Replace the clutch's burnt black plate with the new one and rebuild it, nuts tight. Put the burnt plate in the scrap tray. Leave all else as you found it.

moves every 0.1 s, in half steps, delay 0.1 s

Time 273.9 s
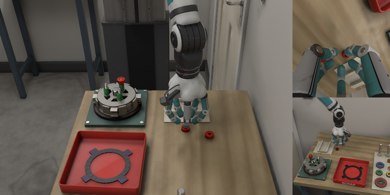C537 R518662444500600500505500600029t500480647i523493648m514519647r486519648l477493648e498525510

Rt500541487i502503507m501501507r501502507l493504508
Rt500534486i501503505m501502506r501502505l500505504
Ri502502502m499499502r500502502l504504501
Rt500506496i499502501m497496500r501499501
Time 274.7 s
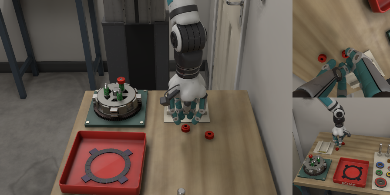C537 R518662444500600500505500600019t500518636i516498647m511513646r490515647l481499646e498525510

Rt500483510i509494465m505508463r495506464l494493465
Rt500484510l492495479
Rt500489506m501504488
Ri504498497m502503497r498504497l496499497
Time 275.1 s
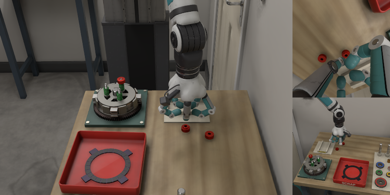C537 R518662444500600500505500600018t500502645i524492612m515520609r486520612l476492612e498525510

Ri502499496r499502497l498499496
R499504501r499501497
R499514501l500500498
R499522501
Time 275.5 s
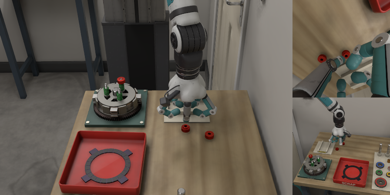C537 R518664444500600500505500600020t500500646i525491608m516521608r484521609l474491608e498526510

R499526501
R499526501
R499524501
R499526501
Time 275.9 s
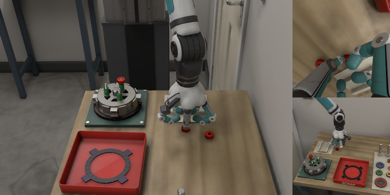C537 R518670444500600500505500600020t500500646i525491608m516522608r484521608l474492608e499530508

R497526500
R497522503
R498516507
R499508511
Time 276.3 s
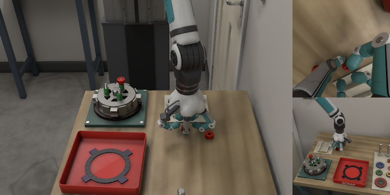C537 R518675444500600500505500600020t500500646i525491608m516522608r484521608l474492608e499533506

R499502514
R499498514
R499498517
R499498514
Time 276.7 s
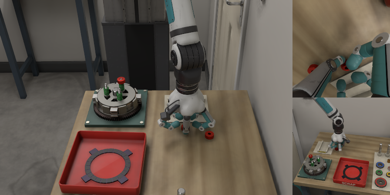C537 R519676447500600500505500600020t500500646i525491608m516522608r484521608l474492608e499532507

R499498514
R499498514t500499501
R499498514
R498498513
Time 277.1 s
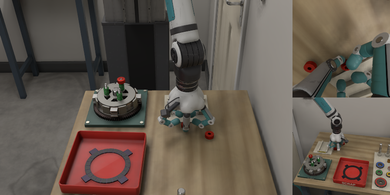C537 R519676450500600500506500600020t500500647i525491608m516522608r484521608l474492608e500531507

R498496510
R500494506
R498492504
R498492504
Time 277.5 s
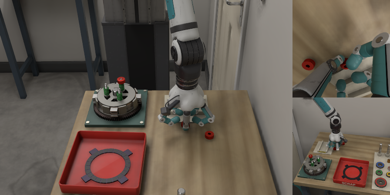C537 R519675451500600500505500600021t500498648i525491608m516522608r484521608l474492608e500530508

R498492504t500501499
R498492504
R498492504t500502498
R498492504
